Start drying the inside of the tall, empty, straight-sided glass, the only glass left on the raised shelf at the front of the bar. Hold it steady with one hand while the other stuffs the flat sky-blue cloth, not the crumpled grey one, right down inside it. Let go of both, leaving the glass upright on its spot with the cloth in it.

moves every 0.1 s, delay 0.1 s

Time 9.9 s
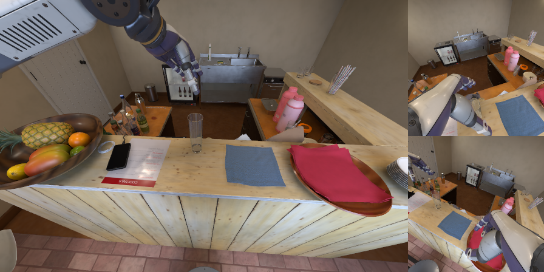C542 R595526290461592496497503600028t515516625i515574626m506543574r490540566l479539559e641543221 L495536341550586501499502400096t515512623i521394624m504394625r487393622l472396602e394523294 E502542

R499528531496503504500t500509498i501487497m500500498r500501498l500501499 L475518504500500485500
R498522523497503502500t500502499i500497499m500501500r500501500l500501500e501521525 L480514502500500488500
R497518518498502501500t500509499i500494499m500500498r500500499l500500499e501522526 L484511500500500490500
R495520521498502501500t500500501i499507502m500500499 L483513502500499489500
R492528529497503500500i499505501m500500501r500500501l500500501 L477518505500499486500
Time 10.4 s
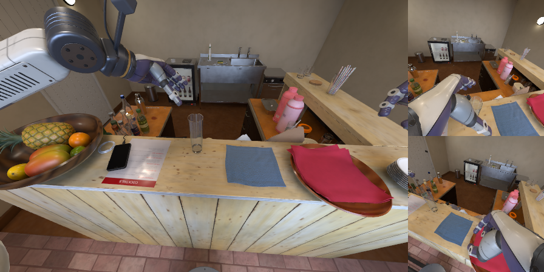C542 R594539305454589493502509600015t515524624i516565624m506544573r490541565l479539559e643555234 L484544342570571501499501400096t515512623i521394624m504394625r487393622l472396602e379539284 E502542

R487534536496503500500r500500501l500500501 L470523506499499482500
R482537538496503499500 L469526507499500480500
R479538537496503497500t500499500 L473529508500500480500
R477538535497503496500 L482533510500500480500
R476538533497503495500 L491537512500499480500
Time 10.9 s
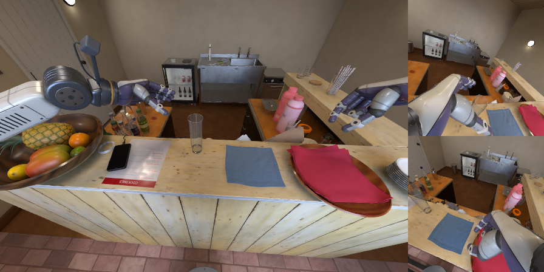C542 R588555321455588489507516599018t515524624i515570625m506544574r490540566l479539559e641565249 L472554345587549501501501400096t515512623i521394624m504394625r487393622l472396602e368553269 E502542

R474539531498502494500 L499542514499499480500
R474536528499501493500 L503543515499499481500
R477530522500501493500 L504537514500500484500
R481524517501501494500 L504529512500499487500
R483520513501500494500 L504525509500499489500
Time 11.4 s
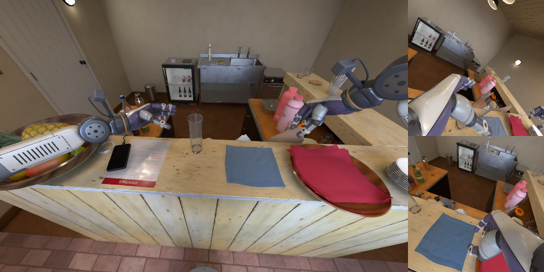C542 R576573335463592487511518598018t515523624i515570625m506544574r490540566l479539559e633574265 L471572351598519502502500400096t515512623i521394624m504394625r487393622l472396602e367565267 E502542

R482522513501500493500 L504521506500499491500
R477529516502499491500e488506520 L501513504
R470536520504498488500e485508523
R468539520506497486500
R468537518507497485500
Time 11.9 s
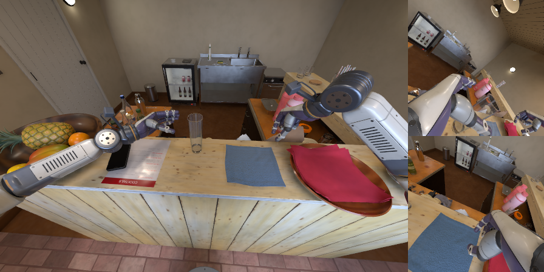C542 R566586343477597490512514598018t515523624i515570625m506544574r490540566l479539559e627577275 L472579355600507503503500400096t515512623i521394624m504394625r487393622l472396602e370580268 E502542

R471537515508496484500
R477531511507496486500
R487519506505497491500
hold
R500500500
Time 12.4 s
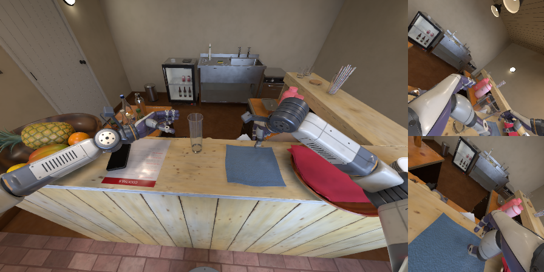C542 R554601350500600499508501600018t515523624i515570625m506544574r490540566l479539559e619583284 L472579355600507503503500400096t515512623i521394624m504394625r487393622l472396602e371580268 E502542

hold
R500500500 L501501500t500499500i500501500m500501500r500502500l500501501
R499507500 L508509501t500496501i500502501
R497516500 L518518501500500499500t500498501i500502501m500502500r500502500
R497521500 L525524501m500502500r500502500l500501501
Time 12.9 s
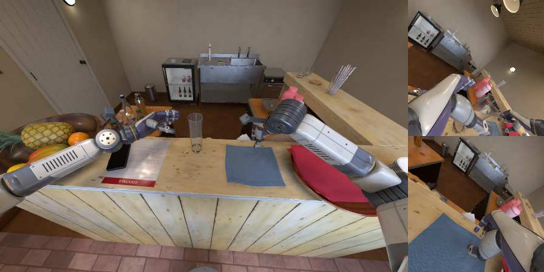C542 R554602350500600500508500600018t515523624i515570625m506544574r490540566l479539559e618584284 L473579355600508503503500400096t515510623i521396625m504394625r488395622l472397603e371580268 E502542

R497520500 L527524502t500498501i500503501m500503500r500503500
R498518500 L527522502t500494501m500501500r500503500l500502501
R498516499 L526518501t500497500m500502500l500502501
R499515499 L524514500t500497500i500502500m500505500r500504500l500503501
R500513500 L523510501t500496500i500502500r500505500l500504502e511496519
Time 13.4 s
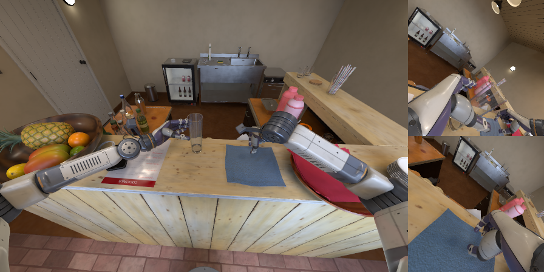C542 R552611350500600500508500600018t515523624i515570625m506544574r490540566l479539559e618588282 L485590355600506503503500400092t515505625i521399626m504397625r488398622l472401605e377583277 E502542

R500509500 L523507501i500501499m500505500r500505500l500502501
R500504500 L524506501t500496500m500505500r500505500l500503501
L524504501t500496500i500496498m500505500r500505500l500504502
L523504500t500496500i500491498m500505500r500505500l500503501
L516503500t500496500m500505500r500505500l500509501
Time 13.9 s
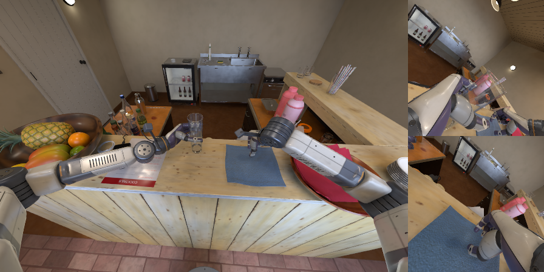C542 R552615350500600500508500600018t515523624i515570625m506544574r490540566l479539559e618589281 L497594356600506503503500400080t515500625i521405627m504405625r488406621l473407608e382581286 E502542

Lt500496500m500505500r500505500l500508501
Lt500496500m500505500r500505500l500507501
Lt500496500m500505500r500505500l500506500
Lt500496500m500505500r500505500
Lm500505500r500505500l500499500
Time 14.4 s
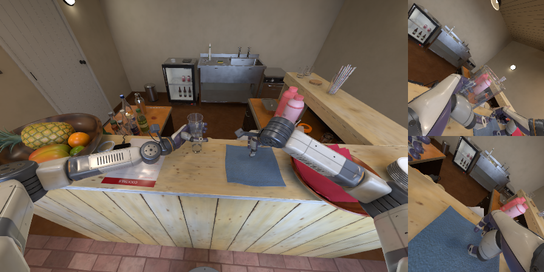C542 R552615350500600500508500600018t515523624i515570625m506544574r490540566l479539559e618589281 L501595356600507503503500400074t515494625i521398625m504413625r488414621l473418609e385580289 E502542

L501500500t500497500m500505500r500505500
Lt500497500m500505500r500505500
R500502500 Lt500497500m500505500r500505500
R500503500 Lt500496500m500505500r500505500
R500504500 Lm500505500r500505500
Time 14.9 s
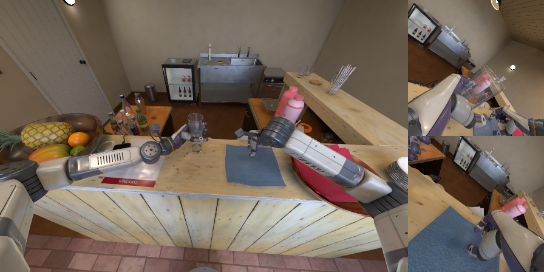C542 R552615350500600500508500600018t515523624i515570625m506544574r490540566l479539559e618589281 L501595356600507503503500400065t515490625i521398625m504421625r488421622l473416609e385580289 E502542

R500503500 Lt500496500m500505500r500505500
R500503500 Lm500505500r500505500
R500503500 Lt500496500m500505500r500505500
R500503500 Lm500505500r500505500
R500503500 Lt499496500m500505500r500505500
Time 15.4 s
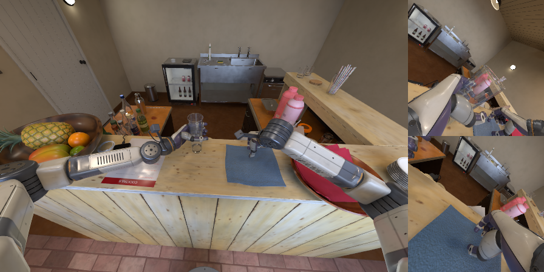C542 R552617350500600500508500600018t515523624i515570625m506544574r490540566l479539559e618590280 L501595356600507503503500400057t516485625i521398625m504428625r488429622l473416609e385580290 E502542

R500503500 Lt499497500m500505500r500505500
R500503500t500505500i500495500 Lt500496500m500505500r500505500
Lt500496500m500505500r500505500
R500502499t500505500 Lt500496500m500505500r500505500
R500502499t500505500i500495500 Lt500496500m500505500r500505500
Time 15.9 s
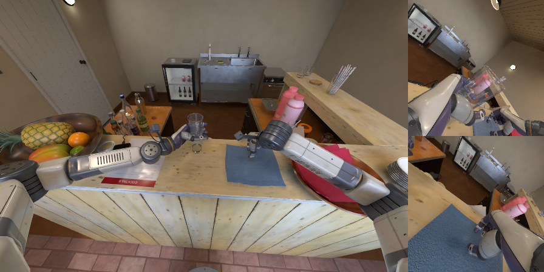C542 R552618350500600500508500600014t515526625i515567625m506544574r490540566l479539559e618590280 L501595356600507503503500400047t515479625i521398625m504436625r488437622l473416609e385580290 E502542

R501503500t500505500i500495500 Lt500496500m500505500r500499500
R501503500t500505500i501495500 Lt500496500m500505500
Rt500505500i501494500 Lt500501500m500505500
R500503500t500506500i501494500 Lm500505500
Rt500506500i500494500 Lt500493498i500501500m500501499r500488500
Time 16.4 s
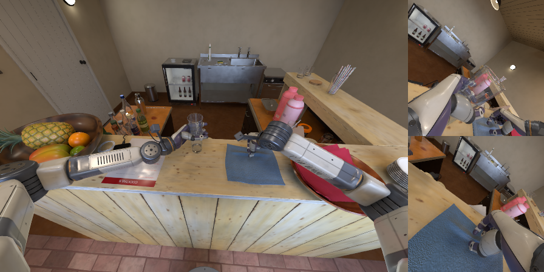C542 R553618350500600500508500600006t515531625i516561626m506544574r490540566l479539559e618591280 L501595356600507503503500400039t515475625i521398625m504443626r488437622l473416609e385580290 E502542

Rt500506500i500494500 Lt501483496i500506502m500500499
Rt500507499i501494499 Lt502477493i500509502m500502498
Rt500508499i501493499 Lt501484495m500504497l500501500
Rt500508499i501493498 Lt501489497m500507497r500500499l500502500
Rt501503499i501493498 Lt500492498r500501500l500503500
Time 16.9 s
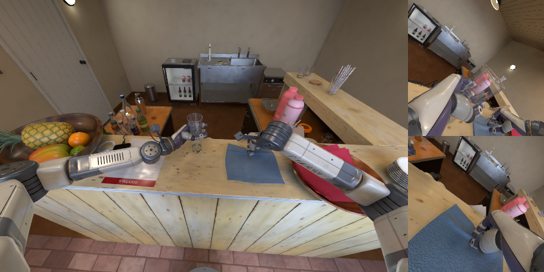C542 R552618350500600500508500600000t515537625i516555626m506544574r490540566l479539559e618591280 L501595356600507503503500400026t516465622i520405627m504444624r488425622l472416609e385580290 E502542

Rt501508498 Lr500502500
Rt502519493i503481493m500500498r500500498l500500498 Lt500491498m500504499l500502500
Rt504530487i506471486m500500497r500500497l501500497 Lr499500500l500502500
Rt505535483i507467482m500500497 Li500501501r500498500
Rm500500497r500500497l501501497
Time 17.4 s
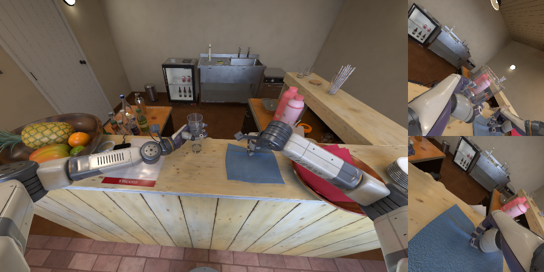C542 R552618350500600500508500600000t515538625i516553626m506544573r490540564l479539558e618591280 L501595356600506503503500400026t516467622i520406627m504445624r488427622l472420609e385580290 E502542

Rt504535483m500500497r500500497
Rm500500497l500500498 Lt500489497r500502500l500501500
Rm500500497r500500497l500500498
Rm500500497l500500498
R500502500m500500497r500501497l500501498 Li500502500m501502499r500499500l500501500
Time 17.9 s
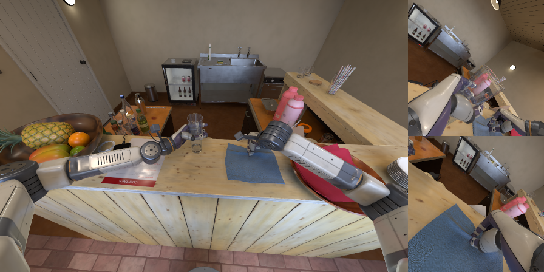C542 R552618350500600500508500600000t515538625i516552626m506544568r490540560l479540554e618591280 L501595356600506503503500400028t515468623i520405627m504446624r488427622l472421609e385580290 E502542

R499493500m500500497l500501498
R498482499500498501500m500500497
R495470498502494502500m500501498r499501499l500501499
R493464496503491502500r499501499l500501499 Lt499488497i501500500m500501500l500502500
R489460495504487503500m500501499
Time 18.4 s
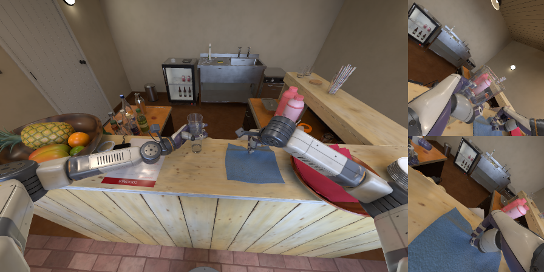C542 R551612349499600501505499600000t515538625i516552626m506544564r490541557l478541552e618589280 L501595356600507503503500400028t516468623i520405627m505446623r488426622l472421609e385580289 E502542

R487458494505485503500r500501499
R484457494505483504500
R482457494506483504500r500501499
R478459495505483504500e498486509
R473462496505484504500
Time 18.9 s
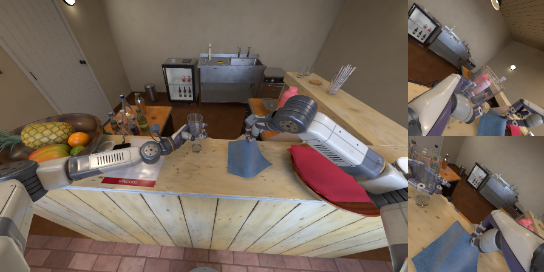C542 R545592347492599508480490598000t515538625i516552626m506545563r490542556l478542551e619582283 L501595356600506503503500400028t515468623i521404627m505446624r488426622l472422609e385580290 E502542

R467466498505485504500
R461468499505486504500 Lt500489498i499500500r500501500
R457470500504486504500
R455471500504487503500
R454471500504487503500
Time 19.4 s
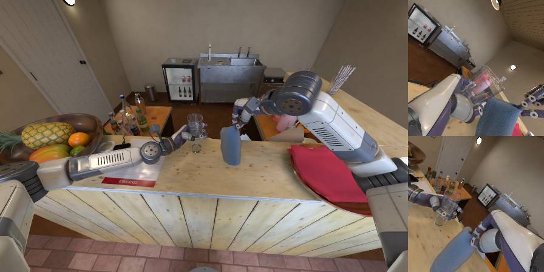C542 R530577346484598513459482590000t515538625i516552626m506545563r490543556l478542551e612578293 L501595356600506503503500400029t515468623i521403627m505446624r488426622l472422609e385580290 E502542

R454471500504487503500 Lr500499500
R454472501504487503500
R455473501505487504500 Lt502486495i501506501m500503498l500502500
R468480500504491503500
R485491500
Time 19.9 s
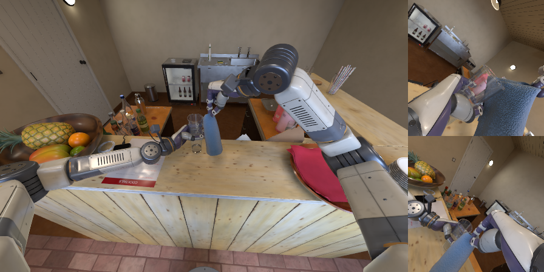C542 R505561346476596515440473575000t515538625i516552626m506545563r490543556l478542551e596572305 L501595356600506503503500400028t516468623i520403627m504445624r488426622l472422609e385580289 E502542

Lt500489497m500503500r500501500
hold
hold
hold
hold
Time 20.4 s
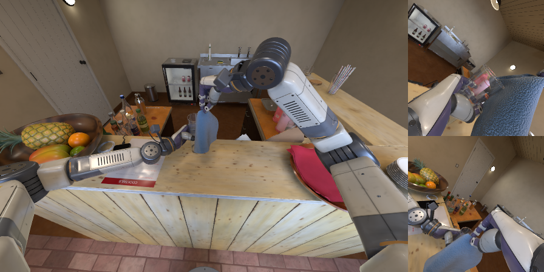C542 R501559346474595516438471573000t515538625i516552626m506545563r490543556l478542551e593571306 L501595356600507503503500400025t517466622i521407627m504444625r488427622l472423609e385581289 E502542

hold
hold
hold
hold
hold
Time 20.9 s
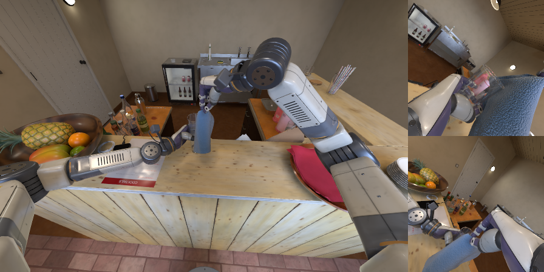C542 R501559346474595516438471573000t515538625i516552626m506545563r490543556l478542551e593571306 L501595356600506503503500400025t517466622i521407627m504444625r488427622l472423609e385581289 E502542

hold
hold
hold
hold
hold
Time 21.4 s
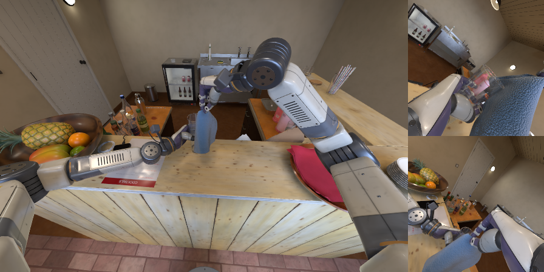C542 R501559346474595516438471573000t515538625i516552626m506545563r490543556l478542551e593571306 L501595356600506503503500400025t517466622i521407627m504444625r488427622l472423609e385581289 E502542

hold
hold
hold
hold
hold
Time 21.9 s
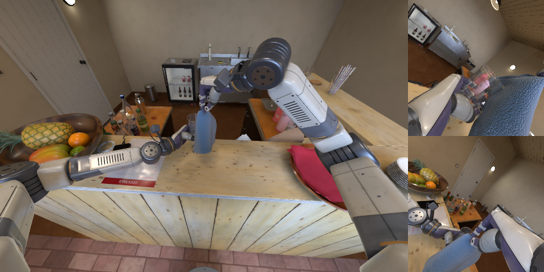C542 R501559346474595516438471573000t515538625i516552626m506545563r490543556l478542551e593571306 L501595356600506503503500400025t517466622i521407627m504444625r488427622l472423609e385581289 E502542

hold
hold
hold
hold
hold
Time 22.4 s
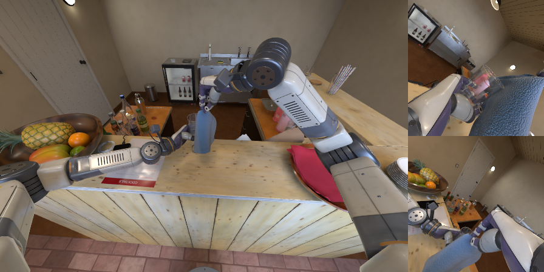C542 R501559346474595516438471573000t515538625i516552626m506545563r490543556l478542551e593571306 L501595356600506503503500400025t517466622i521407627m504444625r488427622l472423609e385581289 E502542

hold
hold
hold
hold
hold
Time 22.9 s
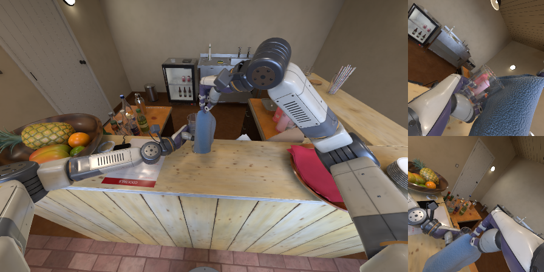C542 R501559346474595516438471573000t515538625i516552626m506545563r490543556l478542551e593571306 L501595356600506503503500400025t517466622i521407627m504444625r488427622l472423609e385581289 E502542

hold
hold
hold
R490505512500499500500
R480511524500499501500
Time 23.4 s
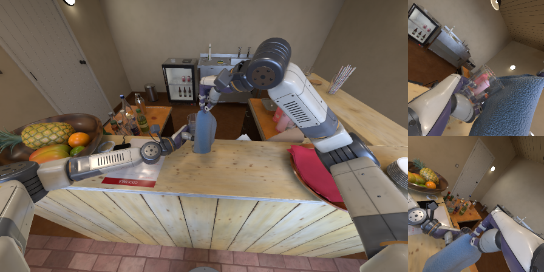C542 R501559346474595516438471573000t515538625i516552626m506545563r490543556l478542551e593571306 L501595356600506503503500400025t517466622i521407627m504444625r488427622l472423609e385581289 E502542

R475519528
R478523525
R485526517
R492525510501500500500
R497523504
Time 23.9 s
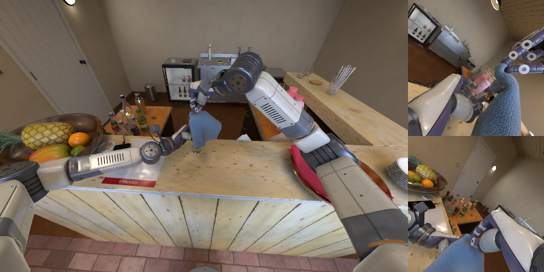C542 R492568357473595516438471572000t515538625i516552626m506545563r490543556l478542551e585575309 L501595356600506503503500400025t517466622i521407627m504444625r488427622l472423609e385580289 E502542

R499519502t504534484i507469483
R498512502t503526489i505477489m500499503r500499502l500499501
R497506503t501510496i502492496m500498507r500498506l501499503
R496502504t500493499i498512500m500499507r500497507l501498507
R495502506t500498499i500505499m500500506r500499507l500499505
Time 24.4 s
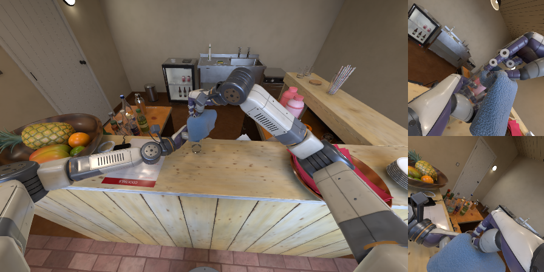C542 R490575359473595516438470572000t515538625i516553626m506544566r490541558l478541552e585580308 L501595356600507503503500400025t517466622i521407627m504444625r488427622l472423609e385580290 E502542

R495501506t500484499i498518499l500499502
R495502506t499489500i498514501m500500502r500501503l500500502
R495503506t499477500i498528501m500500502r500500502
R495505506t497481500i497527503m500500502
R494506507t497470499i497541502m500500502l500500501
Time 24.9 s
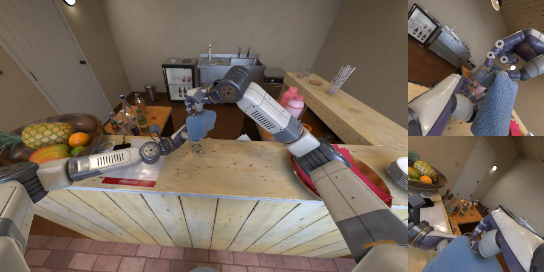C542 R489574361473595516438470572002t517532623i517554620m506544572r490540566l478540558e583579309 L501595357600506503503500400025t517465622i521406627m504444625r488427622l472423609e385581289 E502542

R495505506t498481499i500510501
R496505506t499474497i501505501
R497506505t500475497i501502502
R496507505t500477497i500505501l501499501
R496508506t500482497i500506501
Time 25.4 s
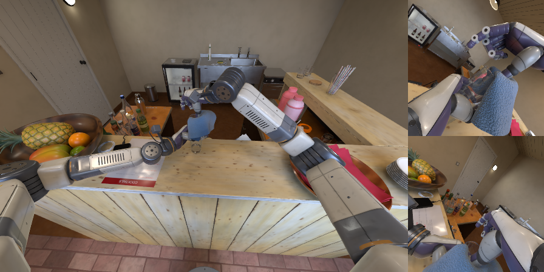C542 R486576364473595516437470572049t515502622i515587625m506544574r490540566l478540559e580579310 L502595355600507503503501400026t515467622i521407627m504445625r488427622l472422609e385580290 E502542

R496510506t500482496i500506500e500501500
R496511505t500483496i500507500e500504499
R497511505t500485496i500508499e499504499
R497511505t500490497i500507499
R497511505t501490496i500507498
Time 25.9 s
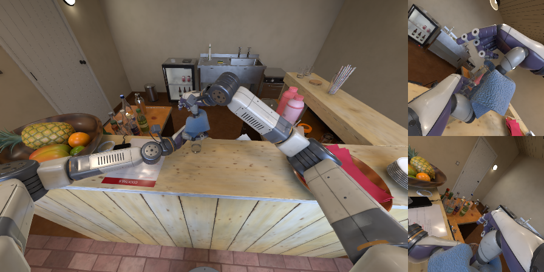C542 R484580366473595516438470572069t515486622i515597626m506544574r490540566l479539560e578580310 L502595356600507503503501400026t516467622i521407627m504445625r488427622l472423609e385580290 E502542

R497511504t500493497
R498508502t500496498
Rt500499499
R500501500t499501500
Rt499501500
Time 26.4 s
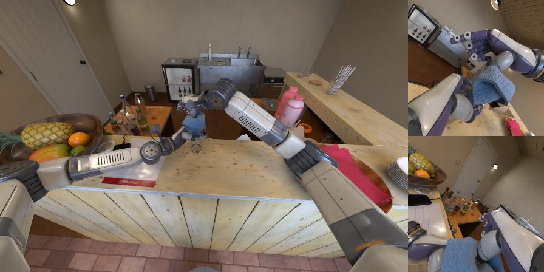C542 R482584368473595516438470572078t516481620i515606623m506544574r490540566l479539560e577582309 L501595356600507503503500400025t516466622i521407627m504445625r488427622l472423609e385580290 E502542

Rt499501500
hold
Rt499499499
Rt499497499
Rt499496498
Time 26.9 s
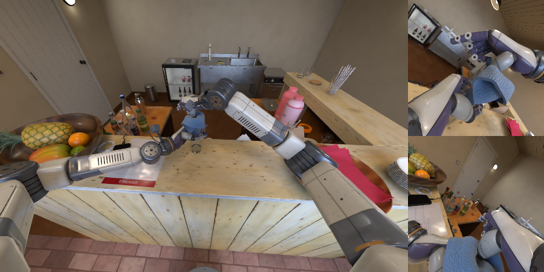C542 R482585368473595516438470572075t515484621i515606623m506544574r490540566l479539560e577582309 L501595356600507503503500400025t517466622i521407627m504445625r488427622l472423609e385580289 E502542

hold
R500498500
R500484501
R499467501
R499455501t498499499
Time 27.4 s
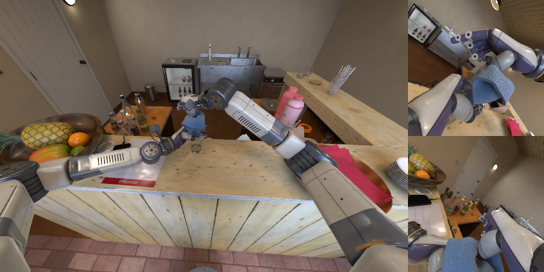C542 R482583368473595516438470572077t515483620i515606623m506544574r490540566l479539560e577581309 L501595356600507503503500400025t517466622i521407627m504445625r488427622l472423609e385580289 E502542

R499453500
R501461496t499501500
R502472492t500501500
R504489489t501504502
R505502488t501505503
